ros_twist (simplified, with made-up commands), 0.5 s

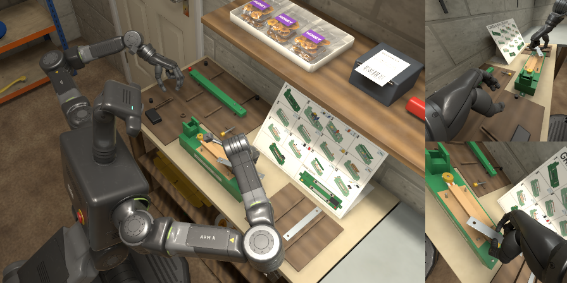R 460 -106 894, -13 -6 -99, 83 53 -14, 9, tips 18 30 107, 18 62 108, 6 45 62, -10 43 56, -22 42 51. L 419 310 948, -12 -51 -85, -85 49 -18, 35, tips 15 -22 124, 23 -72 125, 6 -72 125, -10 -40 66, -22 -39 59. Base. Camera -15 -746 2000, 32 55 -77, 86 -51 0

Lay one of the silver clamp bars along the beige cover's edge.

right_twist: {linear: {x: 0.011, y: 0.168, z: -0.008}, angular: {x: -0.07, y: 0.04, z: -0.60}}
right_gripper: {position: 0.000}
right_thumb: {thumb_x: 0.000, thumb_y: 0.000, thumb_z: 0.000}
right_index: {index_x: 0.000, index_y: 0.000, index_z: 0.000}
right_middle: {middle_x: 0.000, middle_y: 0.000, middle_z: 0.000}
right_ring: {ring_x: 0.000, ring_y: 0.000, ring_z: 0.000}
right_little: {little_x: 0.000, little_y: 0.000, little_z: 0.000}
left_twist: {linear: {x: 0.000, y: 0.002, z: 0.000}, angular: {x: 0.00, y: 0.00, z: 0.00}}
left_gripper: {position: 0.035}
left_thumb: {thumb_x: 0.000, thumb_y: 0.000, thumb_z: 0.000}
left_index: {index_x: 0.000, index_y: 0.000, index_z: 0.000}
left_middle: {middle_x: 0.000, middle_y: 0.000, middle_z: 0.000}
left_ring: {ring_x: 0.000, ring_y: 0.000, ring_z: 0.000}
left_little: {little_x: 0.000, little_y: 0.000, little_z: 0.000}
cmd_vel: {linear: {x: 0.000, y: 0.000}, angular: {z: 0.000}}
